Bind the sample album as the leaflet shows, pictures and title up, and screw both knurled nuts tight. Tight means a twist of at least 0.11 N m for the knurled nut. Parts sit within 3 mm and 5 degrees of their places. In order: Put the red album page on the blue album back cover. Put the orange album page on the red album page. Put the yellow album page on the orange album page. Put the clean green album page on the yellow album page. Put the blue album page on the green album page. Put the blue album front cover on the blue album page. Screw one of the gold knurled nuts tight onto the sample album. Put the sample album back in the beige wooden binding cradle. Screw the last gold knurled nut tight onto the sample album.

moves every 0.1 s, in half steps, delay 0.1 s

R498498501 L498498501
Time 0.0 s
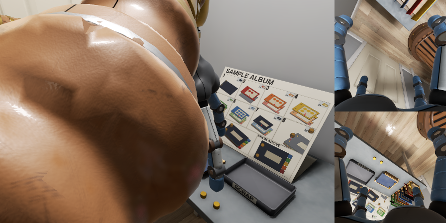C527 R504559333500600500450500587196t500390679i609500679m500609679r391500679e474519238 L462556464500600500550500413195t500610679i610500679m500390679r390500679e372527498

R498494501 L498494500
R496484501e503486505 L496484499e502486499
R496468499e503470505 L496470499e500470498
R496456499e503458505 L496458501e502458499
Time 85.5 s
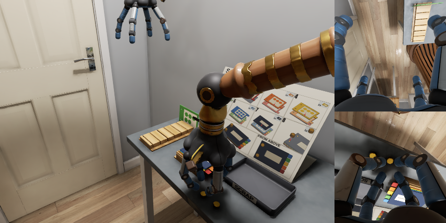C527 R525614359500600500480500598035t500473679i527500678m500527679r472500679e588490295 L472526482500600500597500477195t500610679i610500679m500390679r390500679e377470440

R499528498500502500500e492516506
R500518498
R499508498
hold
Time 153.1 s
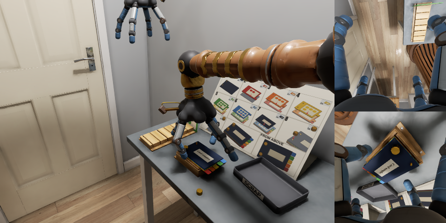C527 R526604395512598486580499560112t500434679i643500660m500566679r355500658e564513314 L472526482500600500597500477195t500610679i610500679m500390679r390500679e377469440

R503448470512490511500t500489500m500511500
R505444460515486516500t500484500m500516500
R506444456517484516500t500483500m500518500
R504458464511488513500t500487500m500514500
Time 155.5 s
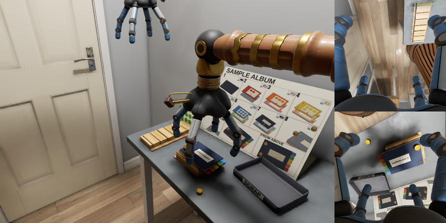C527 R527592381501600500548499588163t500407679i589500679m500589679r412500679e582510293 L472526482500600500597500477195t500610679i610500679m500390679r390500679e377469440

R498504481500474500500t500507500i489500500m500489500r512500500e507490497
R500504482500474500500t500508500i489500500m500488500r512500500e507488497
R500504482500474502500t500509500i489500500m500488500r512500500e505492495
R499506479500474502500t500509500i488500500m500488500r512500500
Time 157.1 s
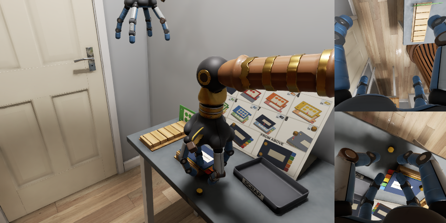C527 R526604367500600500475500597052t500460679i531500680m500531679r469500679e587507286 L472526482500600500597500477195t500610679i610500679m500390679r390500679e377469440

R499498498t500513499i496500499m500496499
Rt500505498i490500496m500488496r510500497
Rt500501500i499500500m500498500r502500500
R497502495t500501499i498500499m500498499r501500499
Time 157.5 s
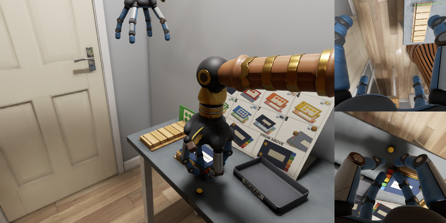C527 R526604367500600500475500597034t500470678i524500677m500524677r476500677e587507286 L472526482500600500597500477195t500610679i610500679m500390679r390500679e377469440

R491518486t500509497i491500495m500491495r509500495
R484536474500502500500t500500501i502500501m500502501r498500501
R482542471t500499501i500500501m500500501r500500501e492524492
R487540478t500503499i495500498m500495498r505500498e493520496
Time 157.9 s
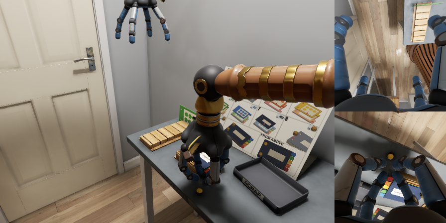C527 R523611363500600500476500597031t500472678i523500677m500523677r476500677e586511285 L472526482500600500597500477195t500610679i610500679m500390679r390500679e377469440

R493538486t500501500i501500501m500502501r499500501e492520498
R496532493t500500501i506500502m500506502r495500502e492518500
R499524498i508500503e491512502
R500518498e494510501
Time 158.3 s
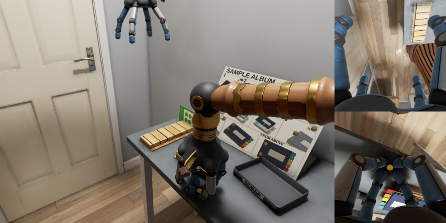C527 R522618361500600500476500597032t500474678i524500678m500525678r475500678e585515284 L472526482500600500597500477195t500610679i610500679m500390679r390500679e377469440

R500510498e496506501
Re498502501
Rt500504501i496500501m500496501r504500501
hold
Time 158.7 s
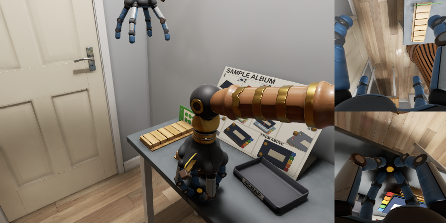C527 R522619361500600500476500597033t500474679i526500679m500526679r474500679e584516284 L472526482500600500597500477195t500610679i610500679m500390679r390500679e377469440

Rt500505500i496500500m500496500r504500500
Rt500506500i495500500m500495500r506500500
Rt500505500i495500500m500495500
Rt500505500i495500500m500495500r505500500
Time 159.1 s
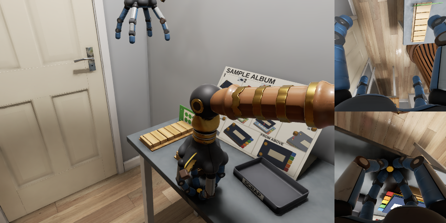C527 R522619361500600500476500597021t500481679i521500679m500521679r479500679e584515284 L472526482500600500597500477195t500610679i610500679m500390679r390500679e377469440

Rt500505500i495500500m500495500r505500500
Rt500505500i495500500m500495500r505500500
Rt500504498i494500497m500494497r506500497
R499498498500496500500t500512492i482500489m500482489r518500489
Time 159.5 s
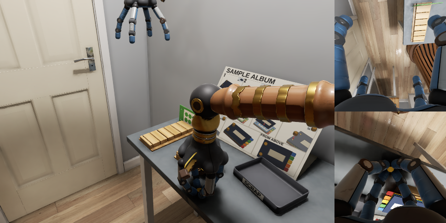C527 R522619361500600500476500597014t500484680i517500680m500518680r483500680e584515284 L472526482500600500597500477195t500610679i610500679m500390679r390500679e377469440

R499482498500486500500t500520486i472500479m500471479r529500479
R500458502500478500500t500521485i469501477m500469477r531500477
R500440502500470500500t500520486i471502479m500469478r530500478
R499434504500466500500t500519487e516446518
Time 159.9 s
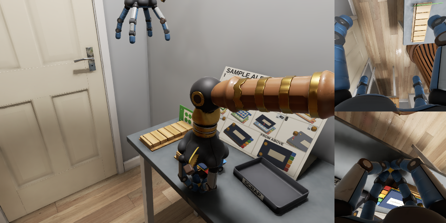C527 R522611362500600500461500592011t500487677i515499677m500517678r485499678e586510286 L472526482500600500597500477195t500610679i610500679m500390679r390500679e377469440

R499432506500466500500e514446520
R499434512500466500500r529502480e509448523
R501438523500464502500e504450528
R502446535500464502500
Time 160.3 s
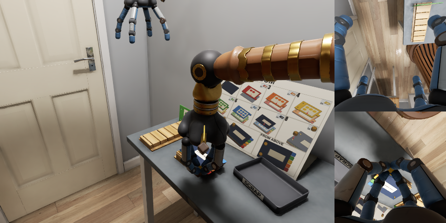C527 R522597365500600500437500578011t500487677i515499677m500517678r485499678e589498290 L472526482500600500597500477195t500610679i610500679m500390679r390500679e377469440

R501456548500466500500
R500464553500466500500
R499468557500466500500
R503472558500466498500
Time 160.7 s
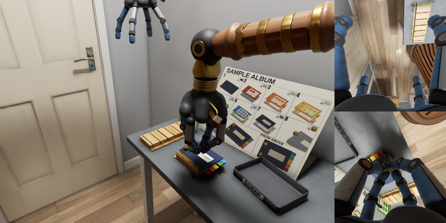C527 R522589376500600500421500561011t500487677i515499677m500517678r485499678e587492297 L472526482500600500597500477195t500610679i610500679m500390679r390500679e377469440

R501472558500466500500e475474548
R501472558500466500500i471503480r529503479
R501470558502466499500
R501478558502466500500
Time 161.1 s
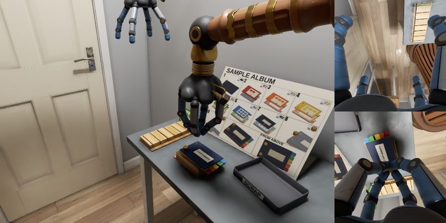C527 R523583391500600500406500534011t500487677i515499677m500517678r485499678e580485308 L472526482500600500597500477195t500610679i610500679m500390679r390500679e377469440

R503490560502466500500
R501510556502466499500
R500534543502464499500e465514535
R501552531502464500500t500518488i471504480m500468477e466524531
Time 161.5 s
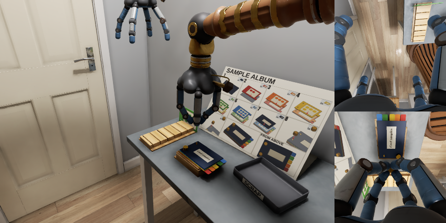C527 R523585404500600500400500508011t500487677i515499677m500517678r485499678e573486317 L472526482500600500597500477195t500610679i610500679m500390679r390500679e377469440

R501560523502466500500e467532525
R500556516502466499500
R499544512502466499500
R499528506502474499500
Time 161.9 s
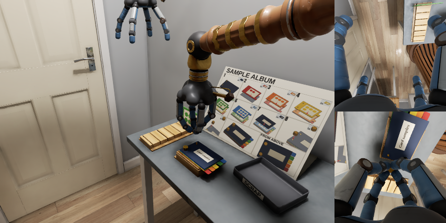C527 R523597409500600499402500481011t500487677i515499677m500517678r485499678e567492321 L472526482500600500597500477195t500610679i610500679m500390679r390500679e377469440

R500510500
R499500496502498500500t500518489i471504480r529504480
hold
hold
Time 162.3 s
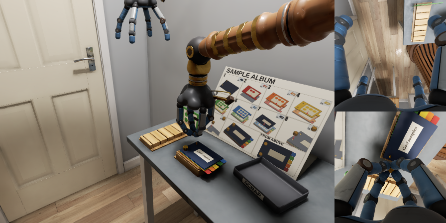C527 R523599409500600500403500476011t500487677i515499677m500517678r485500678e567493320 L472526482500600500597500477195t500610679i610500679m500390679r390500679e377469440

hold
R505514495
R512528493
R512528491
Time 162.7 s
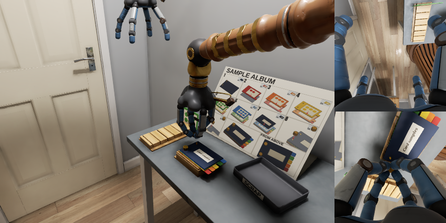C527 R524602409500600500403500476011t500487677i515499677m500517678r485500678e567495320 L472526482500600500597500477195t500610679i610500679m500390679r390500679e377469440

R510520492
R503512495
R499508496
R499506498t500517489i471505480m499467476r529504479
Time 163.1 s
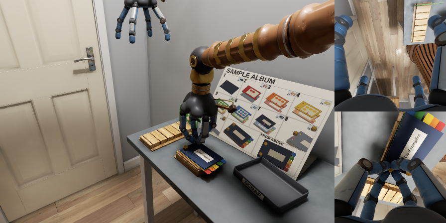C527 R526606408500600500403500476011t500487677i515499677m500517678r485500678e567498319 L472526482500600500597500477195t500610679i610500679m500390679r390500679e377469440

R500504498
R500504498
R499504496e491498510
Re489498510
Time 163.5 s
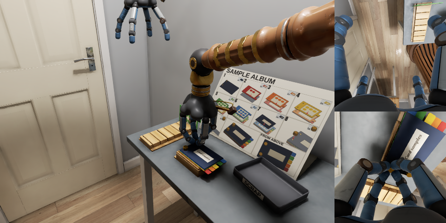C527 R526607408500600500403500476011t500487677i515500677m500517678r485500678e567498320 L472526482500600500597500477195t500610679i610500679m500390679r390500679e377469440

hold
hold
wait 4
R499498496500540498500t500513493i477505485m500472481r524505484e492538492
R499498496500580498500t500509495i482506489m500477485r519505488
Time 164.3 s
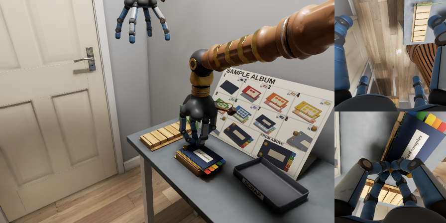C527 R526607408500600500402500480011t500487677i515499677m500517678r485500678e567500318 L472526482500600500597500477195t500610679i610500679m500390679r390500679e377469440

R499500496500594500500t500507496i485506491m499479487r516505490
R499498496500594500500t500505497i487505493m499482489r514504492e492518498
R501498496500594500500t500504497i488505493m499483490r513504492
R501500496500594500500t500504498i489505494m500484491r512503493e492518500
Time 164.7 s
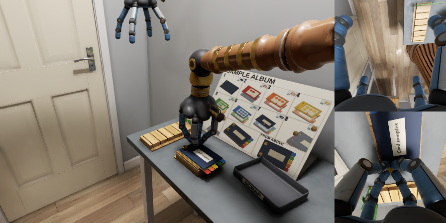C527 R525607408500600500413500549012t500486678i516500678m500517678r484501678e566506316 L472526482500600500597500477195t500610679i610500679m500390679r390500679e377469440

R501498496500594500500t500504498i489505494
R501498496500594500500i490505494m500485491r511503494
R499500498500592500500t500503498e490518500
R499498498500592498500i490504494
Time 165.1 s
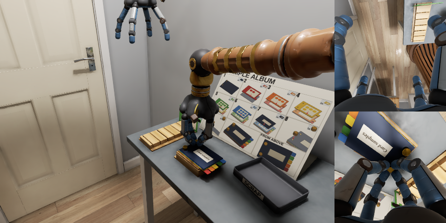C527 R526607408500600500459500591012t500485678i516500678m500517678r484501678e566509315 L472526482500600500597500477195t500610679i610500679m500390679r390500679e377469440

R499498498500594498500i490504495e490516498
R499498498500594500500m499486492r510503495
R499498496500592500500
R501500496502592499500e489524495
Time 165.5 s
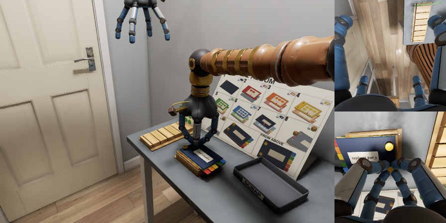C527 R525607408500600499538501592013t500485678i516500678m500517678r484501678e564515313 L472526482500600500597500477195t500610679i610500679m500390679r390500679e377469440

R501500496502594499500
R499498498500596500500e486522497
R499498496500598500500m500486492
R501498496500598498500r510502494e486522497
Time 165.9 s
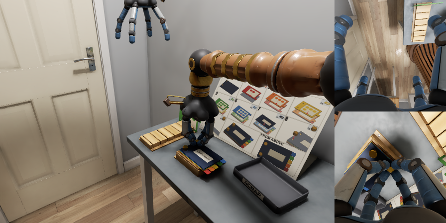C527 R525607408500600499590500543013t500485678i516500678m500517678r484501678e562520311 L472526482500600500597500477195t500610679i610500679m500390679r390500679e377469440

R501498496500598498500
R499498498502598500500e482524496
R499498496502598500500m499486492r510502495
R501498496500598498500e480522499
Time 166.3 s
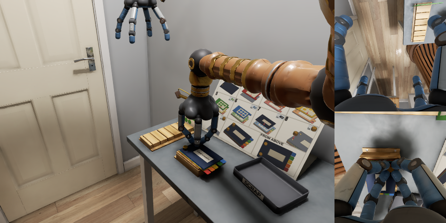C527 R525607408500600500595500468013t500484678i517500678m500517678r484501678e559526309 L472526482500600500597500477195t500610679i610500679m500390679r390500679e377469440

R499500496500582498500t500504498
R499498498500544498500t500505498m499486492r510502495
hold
Rm499487493
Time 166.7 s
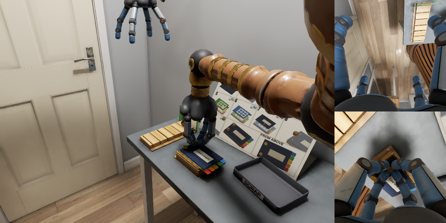C527 R525607408500600500569500428012t500484678i517501678m500516678r484501678e557529308 L472526482500600500597500477195t500610679i610500679m500390679r390500679e377469440

hold
Rt500503499i493501497m500492496r506501497
R501498496500496500500t500501500i499499500m500499500r501500500
R501498496500478500500t500499500i501499500m500501500r499500500
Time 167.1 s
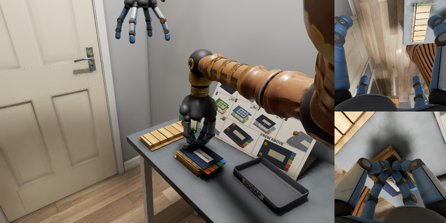C527 R525607408500600500570500429013t500483679i517502679m500516678r484500678e557529308 L472526482500600500597500477195t500610679i610500679m500390679r390500679e377469440

R500500498500442500500t500499500i502499500m500501500r498501500e509478512
R499500498500414500500t500498499i502499499m500502499r498501499
R499498498500406500500t500498499i503499499m500502499r497500499e511470515
R501496496500404502500t500496499i504500500m500504499r496500500
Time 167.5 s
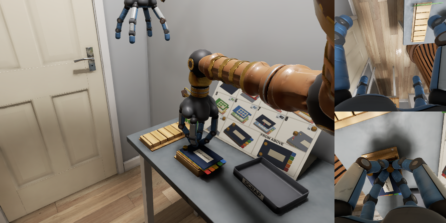C527 R525608408501600500598499479018t500481679i519501678m500519678r481501678e560524310 L472526482500600500597500477195t500610679i610500679m500390679r390500679e377469440

R500496498500404502500t500496500e509472514
R499498498500404500500i502499501m500502501
R500498498500404500500m500501502e505472515
R499498496500404502500m500501501
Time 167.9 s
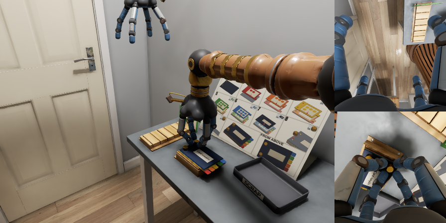C527 R525608408501600500586499551025t500477678i523501679m500522678r478501678e563518312 L472526482500600500597500477195t500610679i610500679m500390679r390500679e377469440

R500496498500404502500r499499500
R499498496500404500500m500501500e506468518
R500498498500406500500e507456522
R500496498500406500500
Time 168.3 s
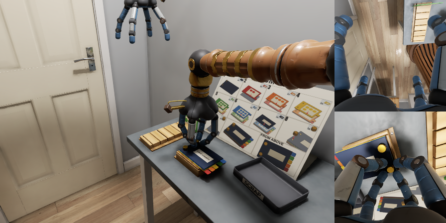C527 R525608408501600500538499593026t500477679i523500679m500523678r477500678e565514313 L472526482500600500597500477195t500610679i610500679m500390679r390500679e377469440

R499498498498404500500
R499498496498404500500e496480516
R499498498500404502500
R500498498500406502500e497482512
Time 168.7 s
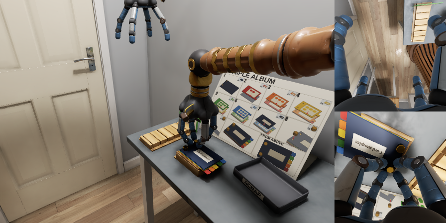C527 R525608408500600500456500590026t500477679i523500679m500523679r477500678e566507316 L472526482500600500597500477195t500610679i610500679m500390679r390500679e377469440

R501498496500408500500
R501496496500408500500
R499496498500408500500e495484513
R499498498500408500500
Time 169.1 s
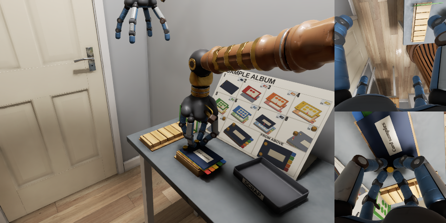C527 R525607408500600500412500547026t500477679i523500679m500523679r477500678e566505317 L472526482500600500597500477195t500610679i610500679m500390679r390500679e377469440

R500498498500408500500e495486511
R500498498500410500500
R501498496500410500500e493490511
R499498496500408500500
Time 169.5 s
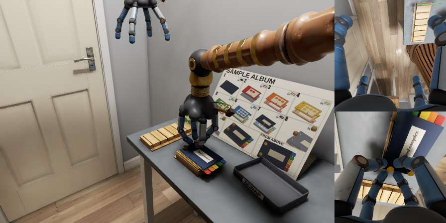C527 R525608408500600500405500470026t500477679i523500679m500523679r477500678e566500319 L472526482500600500597500477195t500610679i610500679m500390679r390500679e377469440

R499498498500408500500e494490509
R499498498500408500500
R500496498500408500500e494490509
R499498496500408500500
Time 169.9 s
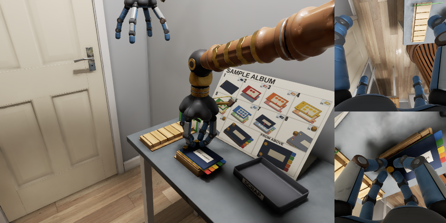C527 R525607408501600500441500420026t500477679i523500679m500523679r477500678e566498320 L472526482500600500597500477195t500610679i610500679m500390679r390500679e377469440

R499498496500408500500e494492509
R499498496500410502500
R500496498500412502500t500501501i498500500m500499501r501500501e493486511
R500498498500438500500t500504501i495500500m500496501r504500501e490482516
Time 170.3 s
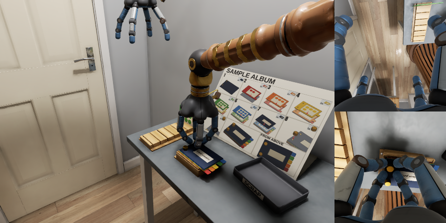C527 R525607408500600499507499400026t500477679i523500679m500523679r477500678e566496320 L472526482500600500597500477195t500610679i610500679m500390679r390500679e377469440

R500498498502474500500t500505500i495500500m500495500
R499498496502524500500t500506499i494500499m500493499r506500499
R501498496500570500500t500506499i494500499m500493499r506500499
R499498498500590500500t500505500i499500500r506500500e493560484
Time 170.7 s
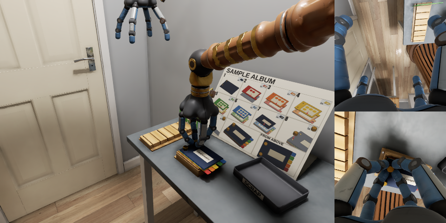C527 R525607408500600500502500400015t500483679i517500679m500517679r482500679e566494321 L472526482500600500597500477195t500610679i610500679m500390679r390500679e377469440

R499498498500592500500t500501499i497500499m500498499r502500499e491596467
R499500494500594500500t500504497i492500496m499493496r506500496e486586472
R501502494500594498500t500507495i487500493m499489493r510500493
R499500498500592498500t500509495i487501493m499488493r511500493
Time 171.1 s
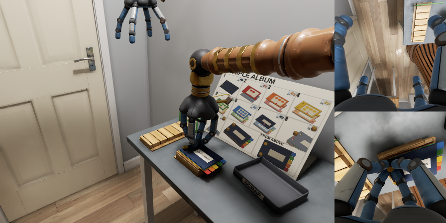C527 R525607408499600500442499418013t500483679i517500679m500516679r483500679e566508315 L472526482500600500597500477195t500610679i610500679m500390679r390500679e377469440

R499498498500594498500
R499498498500596498500
R499498498500598500500e488520499
R501498496500598500500
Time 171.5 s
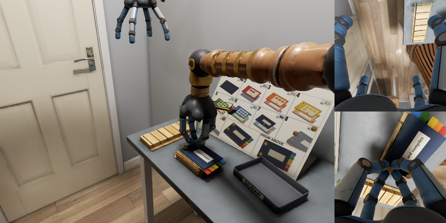C527 R525607408500600500401500488012t500484679i516500679m500516679r484500678e564516313 L472526482500600500597500477195t500610679i610500679m500390679r390500679e377469440

R501498496500596498500
R499498496500596498500e484522498
R499500498500598500500
R499498498502598500500
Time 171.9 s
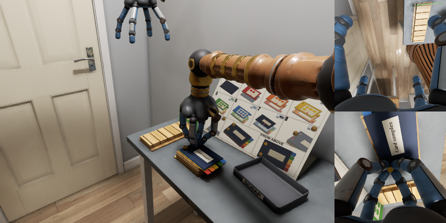C527 R525607408500600499419500559012t500484679i516500679m500516679r484500678e561522311 L472526482500600500597500477195t500610679i610500679m500390679r390500679e377469440

R499498496502596500500e486522497
R499500496500596500500
R500498498500596498500i489499494m498488494
R499498498500598498500
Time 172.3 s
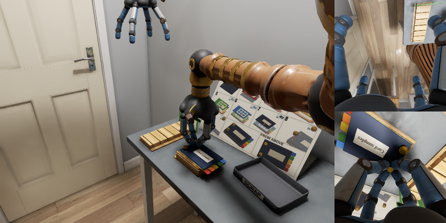C527 R525608408500600500472500596012t500484679i516501679m500516679r484500678e559526309 L472526482500600500597500477195t500610679i610500679m500390679r390500679e377469440

R499498498500598500500e480522499
R499500496500596500500
R501498496500596498500
R499498496500598498500e476522498
